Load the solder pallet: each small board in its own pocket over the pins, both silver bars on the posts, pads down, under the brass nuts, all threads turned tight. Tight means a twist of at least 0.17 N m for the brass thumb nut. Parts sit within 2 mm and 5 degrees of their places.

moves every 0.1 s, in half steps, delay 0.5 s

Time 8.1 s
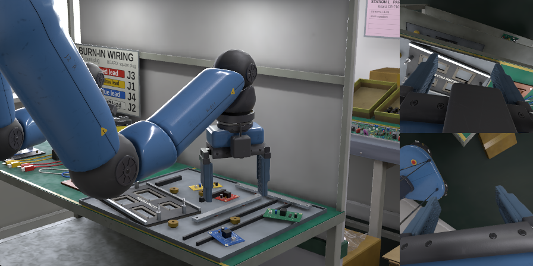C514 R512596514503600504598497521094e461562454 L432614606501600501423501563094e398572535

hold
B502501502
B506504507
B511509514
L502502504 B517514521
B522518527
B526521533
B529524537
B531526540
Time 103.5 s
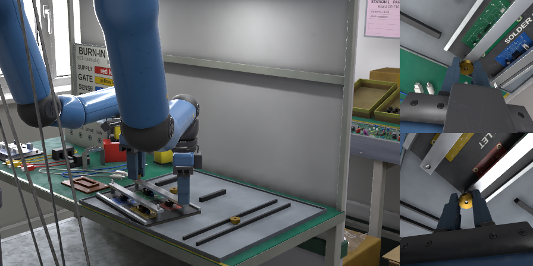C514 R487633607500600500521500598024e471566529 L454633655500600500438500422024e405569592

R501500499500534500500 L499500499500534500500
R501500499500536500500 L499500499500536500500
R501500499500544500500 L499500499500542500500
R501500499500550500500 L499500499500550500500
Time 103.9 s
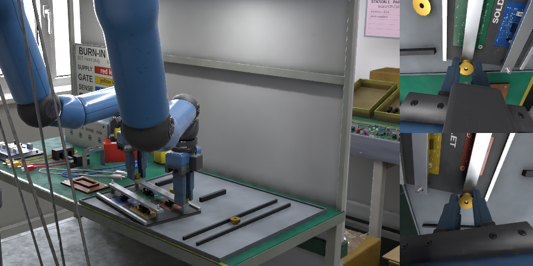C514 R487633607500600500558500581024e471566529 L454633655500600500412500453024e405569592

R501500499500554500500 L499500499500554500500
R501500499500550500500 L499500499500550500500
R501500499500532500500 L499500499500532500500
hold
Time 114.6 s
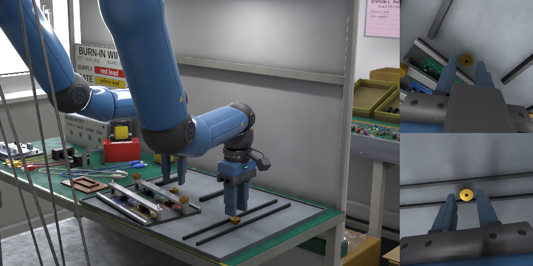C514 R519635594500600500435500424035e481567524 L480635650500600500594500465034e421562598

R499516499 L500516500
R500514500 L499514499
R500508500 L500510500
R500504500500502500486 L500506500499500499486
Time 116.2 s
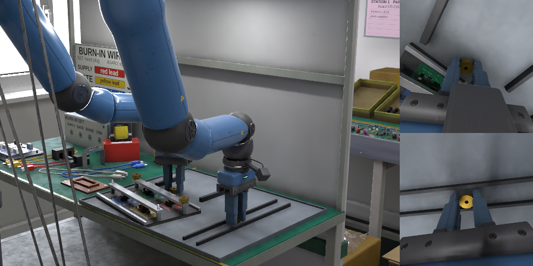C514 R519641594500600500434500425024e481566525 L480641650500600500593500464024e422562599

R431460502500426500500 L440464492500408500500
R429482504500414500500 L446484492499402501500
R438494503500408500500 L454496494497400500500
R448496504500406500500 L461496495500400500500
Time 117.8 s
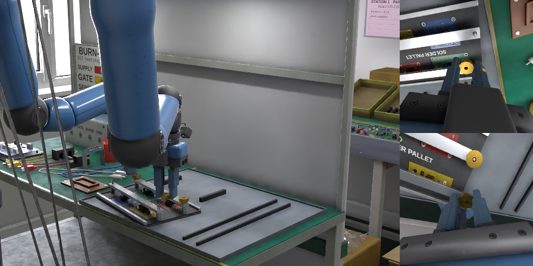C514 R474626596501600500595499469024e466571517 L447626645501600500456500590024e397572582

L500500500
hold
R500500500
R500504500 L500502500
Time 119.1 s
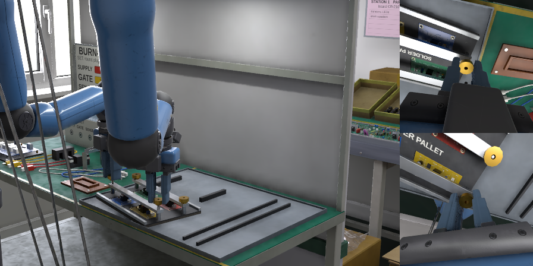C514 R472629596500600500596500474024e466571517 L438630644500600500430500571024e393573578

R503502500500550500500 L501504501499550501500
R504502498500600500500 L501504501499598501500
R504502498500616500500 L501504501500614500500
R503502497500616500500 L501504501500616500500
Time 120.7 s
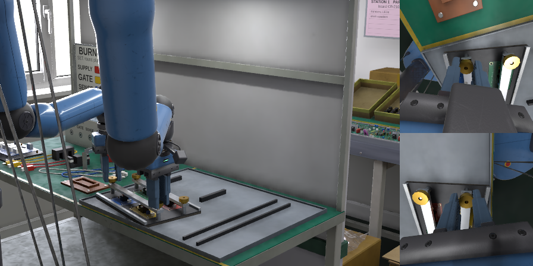C514 R472631595500600501419501442024e465571515 L438631644500600500599500510024e393573578

R494502497499616501500 L500504500500618500500
R494502497499616501500 L500504500500618500500
R494502500500616503500 L500504500500618500500
R494502500500616503500 L500504500500618500500
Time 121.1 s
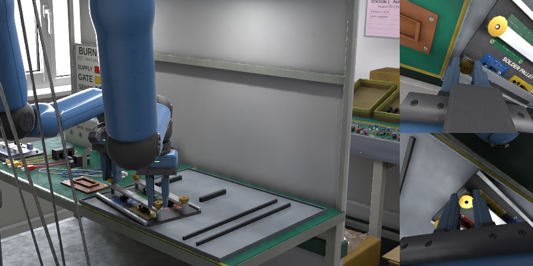C514 R472631595501600501403500526024e465571515 L438631644500600500571500429024e393573578

R496502502500616503500 L500504500500618500500
R496502502500616503500 L500504500500618500500
R497502503500616500500 L500504500501616499500
R499502501500616500500 L500504500501616499500
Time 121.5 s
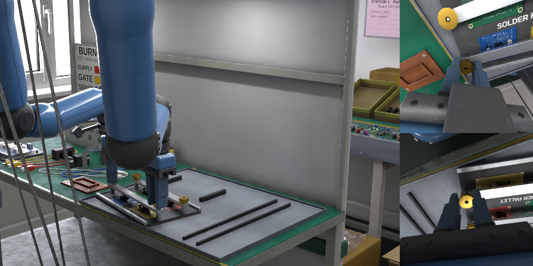C514 R472631596501600500459500591024e465571516 L438631644500600500490500400024e393573578

R500502503501616501500 L500504500500618500500
R500502503501608501510 L500504500500610500510
R500502503500568500500 L500504500500568500500
R499502501500524500500 L500504500500524500500
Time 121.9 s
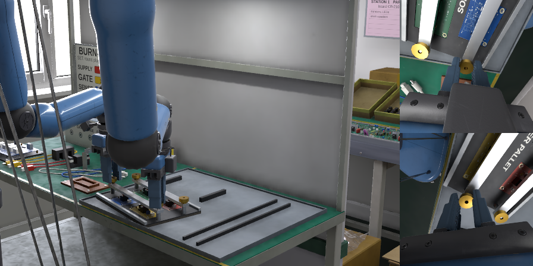C514 R472631596501600500545500589024e465571517 L438631644500600500417500445024e393573578

hold
hold
hold
hold
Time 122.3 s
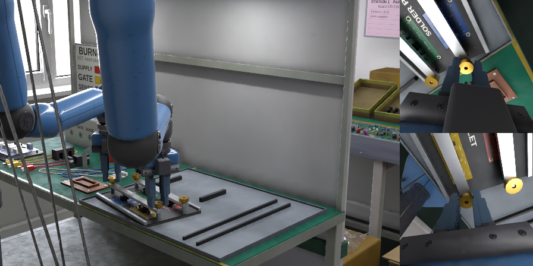C514 R472631596500600500596500529024e465571517 L438631644500600500402500522024e393573578

hold
R500500500500492500500 L501500501500494500500
R499500499500452500500 L500500500500452500500
R497500497500408500500 L500500500500408500500
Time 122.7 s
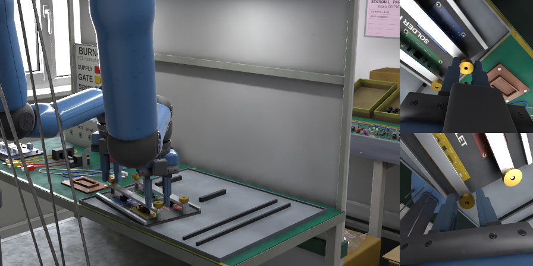C514 R472632596500600500597500525034e465571517 L438631644500600500404500526024e393573578

R497500497500390500500 L499498499500390500500
R498500496500388500500 L500498500500388500500
R500498497499386501500 L500500500500386500500
R500498497499386501500 L500500500500386500500
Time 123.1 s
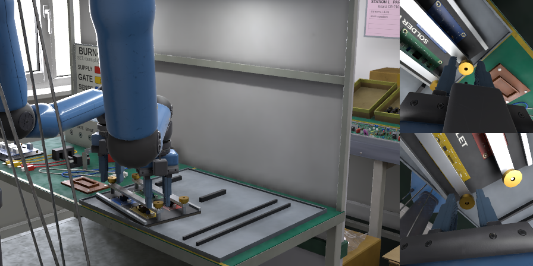C514 R472632597500600500595500532034e465571517 L438632644500600500402500520034e393573578

R500500497500386500500 L500500500500386500500
R500500497500386500500 L501500499500386500500
R501500499500386500500 L500500497500386500500
R501500499500386500500 L500500500500386500500
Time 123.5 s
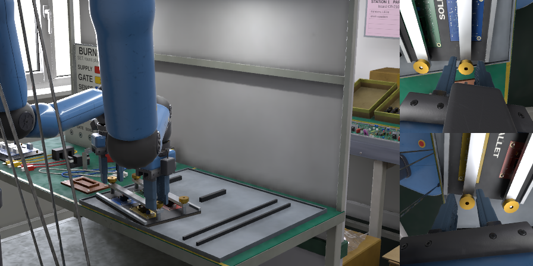C514 R471632596500600500541500591034e465571516 L438632644500600500419500441034e393573578

R503500497500386500500 L500500500499386499500
R503500500500386500500 L500500500499386499500
R503500500499386501500 L500498500499386501500
R503498500499386501500 L500498500499386501500
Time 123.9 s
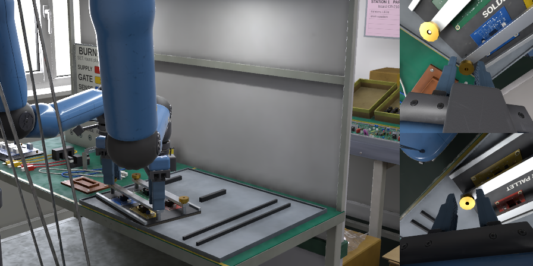C514 R471632595500600500456500590034e465571516 L439632644500600500493500400034e393573578

R501498501500386500500 L500500500500386500500
R500500500500386500500 L500500500500386500500
R500500500500386500500 L500500500500386500500
R499500501500386500500 L500500500500386500500
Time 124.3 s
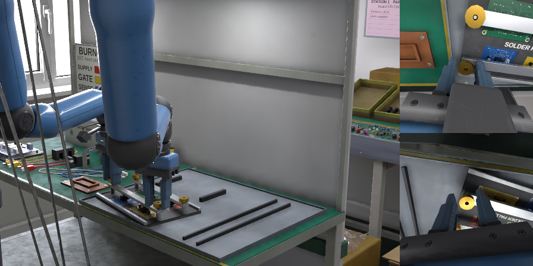C514 R472632595500600500403500524034e465571515 L438632644500600500572500431034e393573578

R500500503500386500500 L500500500500386500500
R500500500500386500500 L500498500500386500500
R500500500500386500500 L500498500500386500500
R500500500500386500500 L500500500500386500500
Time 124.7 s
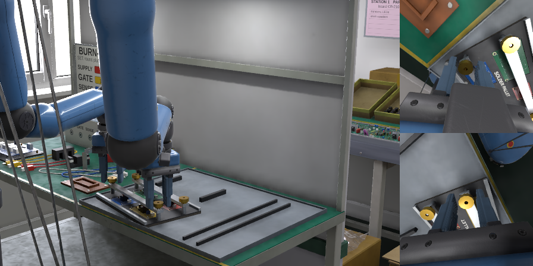C514 R472632595500600499419500441034e465571516 L439632644500600500599500511034e393573578

R500498500500386500500 L499500499500386500500
R499498499500394500486 L499500499500394500486
R499500499500434500500 L500500500500434500500
hold
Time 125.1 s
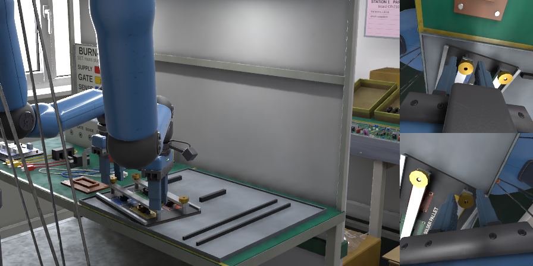C514 R472632595500600500504500400034e465571516 L439632644500600500546500589034e393573578

R500500500500496500500 L500498500500496500500
hold
hold
hold
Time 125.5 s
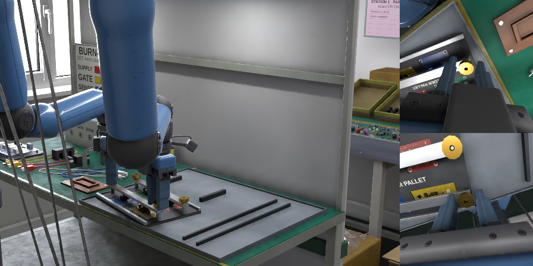C514 R472632595500600500567499425034e465571516 L438632644500600500479500598034e393573578

R500500500500502500495 L500500500500502500495
hold
hold
R500500500500548500500 L500500500500548500500
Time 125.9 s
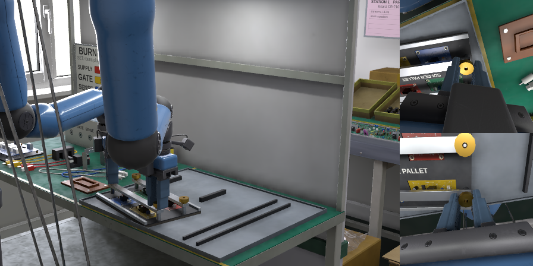C514 R472632596500600500570500429024e465571516 L438632644500600500475500597024e393573578

R500500500500596500500 L500500500501596499500
R501500499500612500500 L500500500501612499500
R501500499500614500500 L500500500500614500500
R501500499500614500500 L500500500501614501500
R501500499500614500500 L500500500501614499500
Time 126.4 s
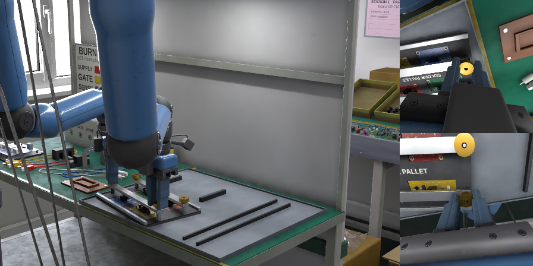C514 R472632596500600500558500419024e465571516 L438632644500600500490500600024e393573578

R501500499500614500500 L500500500501614499500
R501500496500614500500 L500500500501614499500
R501500496500614500500 L500500500501614499500
R501500496499614499500 L500500500501614499500
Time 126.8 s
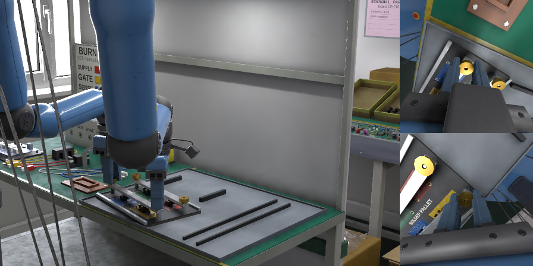C514 R472632596500600500476500403024e465571516 L438632643500600500569500572024e393573578

R501500496499614499500 L500500500501614499500
R500500494499614499500 L501500501501614499500
R498500496499614499500 L501500501501614499500
R498500496500614500500 L501500501501614499500
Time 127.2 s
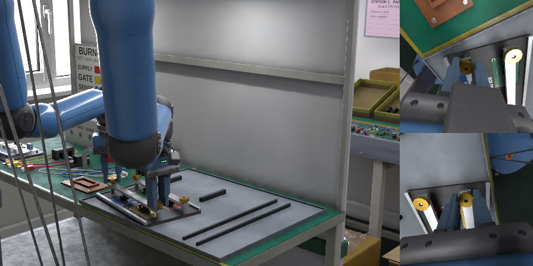C514 R472632596500600500410500456024e465571516 L438632643500600499600500493024e393573578

R498500496500614500500 L501500501501614499500
R498500496499614501500 L501500501501614499500
R498500496499614501500 L501500501501614499500
R497500497500614500500 L500500500501614499500
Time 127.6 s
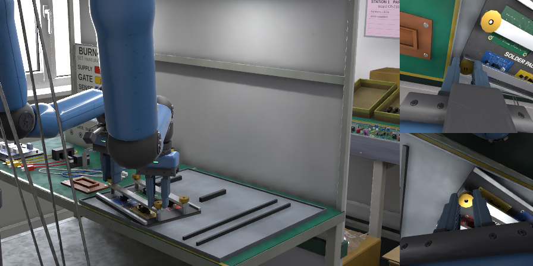C514 R472632596500600500409500541024e465571516 L438632644500600499559499419024e393573578

R497500497500614500500 L501500499501614499500
R497500497499614501500 L501500499501614499500
R497500497500614500500 L501500499501614499500
R496500499500612500500 L501500499501614499500
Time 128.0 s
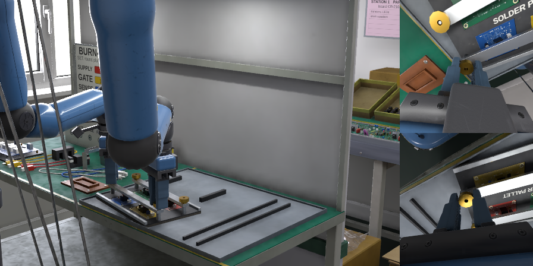C514 R472632596500600500472500596024e465571516 L438632644500600499476499403024e393573578

R497500500500614500500 L501500499501616499500
R497500500501606501510 L501500499501608499510
R497500500501566501500 L500500500500566500500
R497500500500522500500 L500500500500522500500
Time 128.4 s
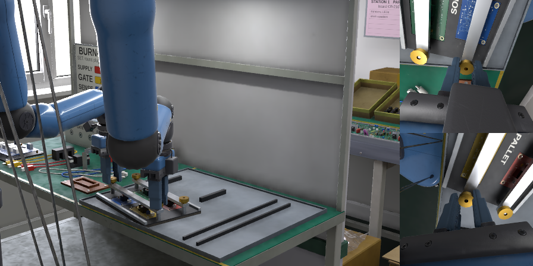C514 R472632596501600500556500583024e465571516 L438632644500600500410500455024e393573578

hold
R500500500
hold
R500500500500492500500 L500500500499492499500
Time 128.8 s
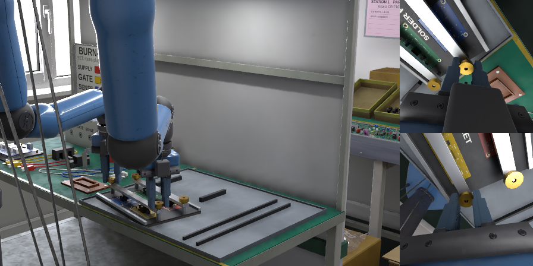C514 R472632595500600500597500526024e465571516 L438632644500600500403500526033e393573578

R500500500500452500500 L501500499499452499500
R500498500500408500500 L500500500500408500500
R500498500500390500500 L500500500500390500500
R500500500500386500500 L499498499500386500500
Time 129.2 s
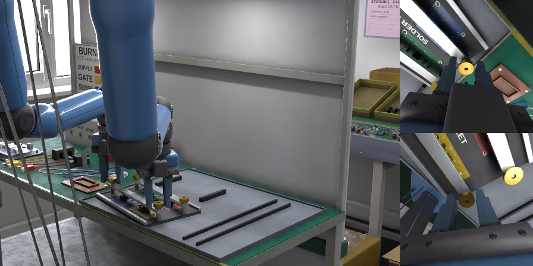C514 R472632596500600500597500525034e465571516 L438632644500600500404500527034e393573578

R499500499500386500500 L499498499500386500500
R499500499499386501500 L500500500499386501500
R500500500499386501500 L500500500499386501500
R501500501500386500500 L500500500500386500500
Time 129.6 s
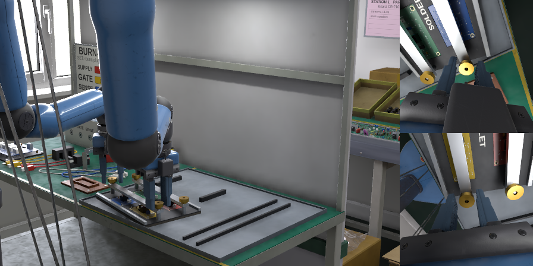C514 R472632596500600500567500574034e465571516 L439632644501600500405501470034e393573578

R500500500500386500500 L500500500500386500500
R499498499500386500500 L500498500500386500500
R500498500500386500500 L500498500500386500500
R501500499500386500500 L501500499500386500500
